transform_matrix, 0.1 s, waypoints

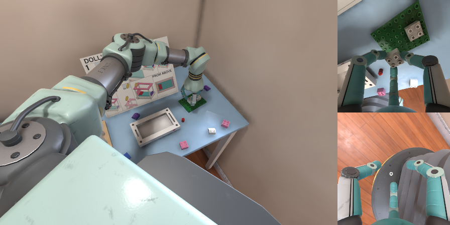R -93 -237 426, -54 12 -84, 23 97 -1, 60, tips 0 -38 147, 33 19 147, -33 19 147. L 588 243 846, 0 -1 -100, 92 -39 0, 33, tips 0 24 146, 22 -12 146, -22 -12 146. Base. Head 34 54. Camera 85 42 1459, 49 33 -81, 56 -83 0
right matrix: -0.812 0.225 -0.538 -0.093 0.194 0.974 0.115 -0.237 0.550 -0.010 -0.835 0.426; gripper: 0.060; thumb: 0.000 -0.038 0.147; index: 0.033 0.019 0.147; middle: -0.033 0.019 0.147
left matrix: 0.385 0.923 -0.001 0.588 0.923 -0.385 -0.007 0.243 -0.007 0.001 -1.000 0.846; gripper: 0.033; thumb: 0.000 0.024 0.146; index: 0.022 -0.012 0.146; middle: -0.022 -0.012 0.146
base: 0.000 0.000 0.000
head: 0.593 0.940

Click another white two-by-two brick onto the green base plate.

right matrix: -0.807 0.224 -0.546 -0.093 0.190 0.975 0.118 -0.237 0.559 -0.009 -0.829 0.426; gripper: 0.059; thumb: 0.000 -0.039 0.147
left matrix: 0.402 0.916 0.006 0.595 0.916 -0.402 -0.001 0.262 0.001 0.006 -1.000 0.838; gripper: 0.019; thumb: 0.000 0.020 0.144; index: 0.016 -0.009 0.144; middle: -0.015 -0.009 0.144
head: 0.589 0.939
